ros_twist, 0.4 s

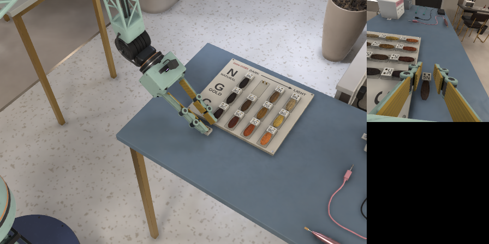R 467 640 47, 84 -5 -54, -6 -100 0, 34. Camera 914 -45 1082, -38 49 -78, 81 58 -3

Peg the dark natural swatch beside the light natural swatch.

twist: {linear: {x: 0.002, y: 0.002, z: -0.036}, angular: {x: -0.01, y: 0.00, z: -0.01}}
gripper: {position: 0.034}
